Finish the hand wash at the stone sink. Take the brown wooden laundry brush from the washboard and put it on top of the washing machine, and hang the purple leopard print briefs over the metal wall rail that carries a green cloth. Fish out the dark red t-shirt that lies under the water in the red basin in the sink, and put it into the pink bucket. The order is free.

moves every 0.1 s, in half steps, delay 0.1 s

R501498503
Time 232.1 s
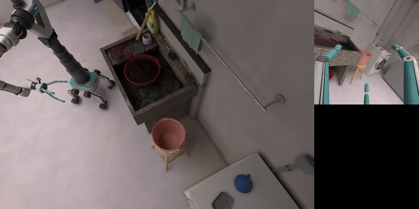C564 R277808433597511476476505403175t500404700i583548700m417548700e199715423

R506498513504498500500
R517502530513498501500
R536504556524492503500
R555510580530486505500
R572512603531474508500
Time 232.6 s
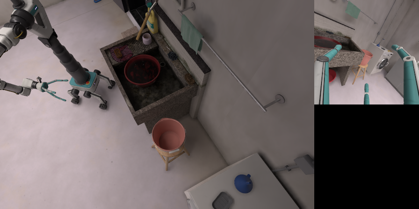C564 R281809438597513479478513403175t500404700i583548700m417548700e200716422

R582518617527464510500
R589518625518454509500
R591520629506448509500
R594520631494444506500
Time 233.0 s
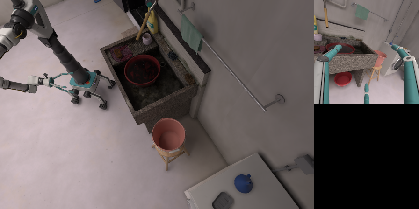C564 R294812458598519501496526404175t500404700i583548700m417548700e201720422

R594522631483442504500
R594520631475442503500
R595520630468442501500
R596520632462444500500
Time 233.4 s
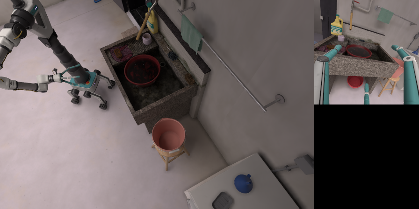C564 R309816481593522530526518405175t500404700i583548700m417548700e204731422

R596520632459446497500
R590518626459452497500
R581514615461458499500
R573512606462464500500
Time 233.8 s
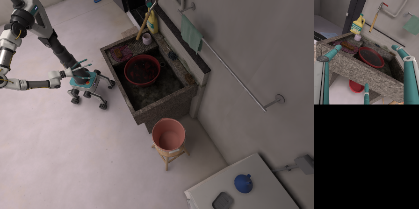C564 R324820503581530550553497415175t500404700i583548700m417548700e212745423

R573512606461468501500
R577514613458470502500
R583514626455470504500
R587514636451472507500
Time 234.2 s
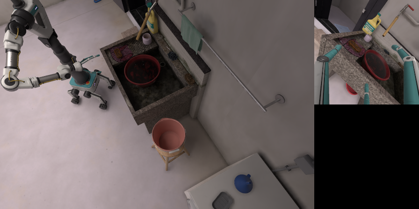C564 R336824520572541556567480429175t500404700i583548700m417548700e232753425

R589514642450476511500
R590514645453484515500
R591514648454492520500
R590514650459504524500
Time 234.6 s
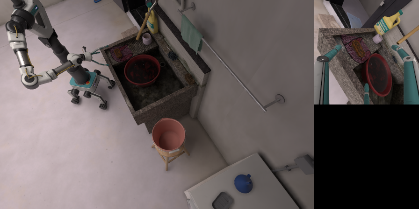C564 R350828543562559552577468445175t500404700i583548700m417548700e263760437

R587512643464514527500
R579512633471524527500
R565510610478528524500
R548506585485526519500
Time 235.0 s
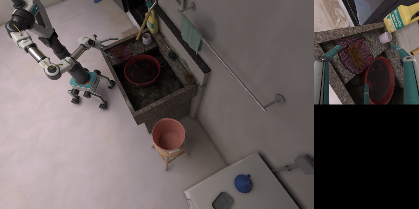C564 R365832564555576534578469446175t500404700i583548700m417548700e290766462

R529502554491520513500
R513500527496512507500
R502498511
hold
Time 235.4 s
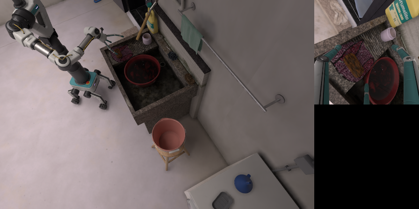C564 R370833572552582525574471439175t500404700i583548700m417548700e297766473

hold
hold
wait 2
R500498504
hold
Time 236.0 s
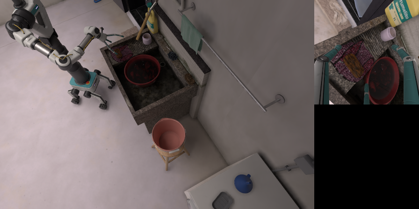C564 R369833572552582524574471439175t500404700i583548700m417548700e297766473

hold
R503516499
R505536492
R509560487500502500500
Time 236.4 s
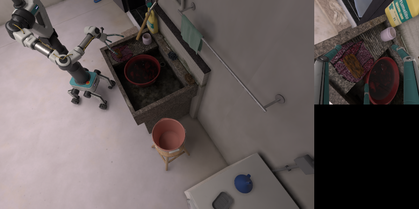C564 R370835572552582524574471439175t500404700i583548700m417548700e297767473

R511572483
R508572488
R504564493
R501556498
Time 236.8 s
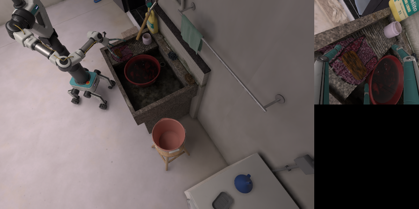C564 R372846570552582524573472438175t500404700i583548700m417548700e295771474

R500546500
R499530502
hold
hold
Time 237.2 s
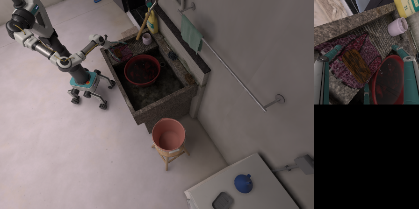C564 R372853569552582524573471438175t500404700i583548700m417548700e294774475

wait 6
Rt500503499m504498500
Rt500512503m512493504
R500498500t500514503m513493504
Rt500514503m511493503
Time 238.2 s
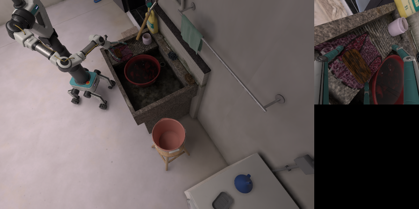C564 R372853569552582524573471438164t500415702i583548700m427542703e293774475

Rt500509501m507496501
Rt500508500m505497500
Rt500508500m505497500
Rt500509500m505496500
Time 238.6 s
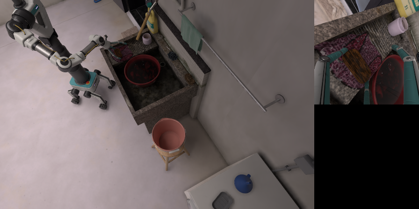C564 R372853569552582524573471438153t500425702i583548700m433540703e293774474

Rt500511500m506495500
R498496503t500513501
Rt500515501
Rt500517501
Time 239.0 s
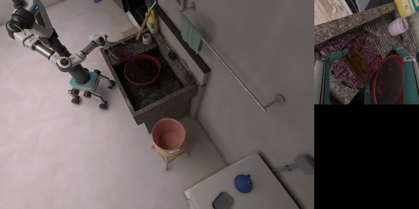C564 R372853569552582524573471438152t500432702i583548700m430544701e293774474

hold
hold
hold
R499478502
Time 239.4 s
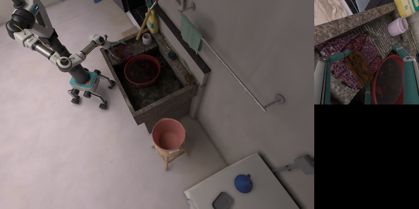C564 R372853569552582524573471438151t500436703i583548700m428546700e293774474

R497456501
R497430501
R494412501
R491392499499500502500
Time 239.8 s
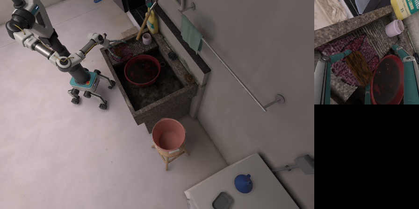C564 R372844569552582524573471438151t500436703i583548700m428546700e295770473

R488378497
R484374495
R484380495
R485402498
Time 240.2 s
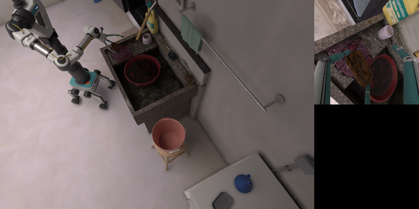C564 R370824568552582524573472438151t500436703i583548700m428546700e298761469

R489426498
R493456500
hold
hold
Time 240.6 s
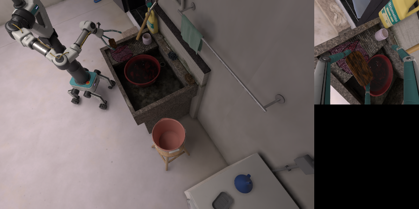C564 R368815568552582524573472438151t500436703i583548700m428546700e299757467

hold
hold
B500499500
B502497500
B504494501
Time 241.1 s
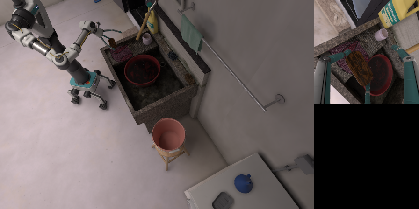C564 R369815567552582524573472438151t500436703i583548700m428546700e299757467

B506491501
B507488502
B510485502
B512481502
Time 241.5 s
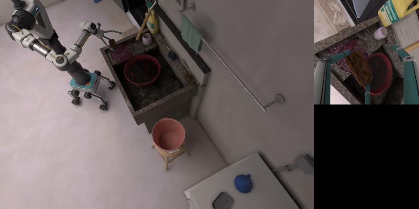C564 R370815563552582524574472439151t500436703i583548700m428546700e301757462

B514478503
B515475503
B517473504
B519470504
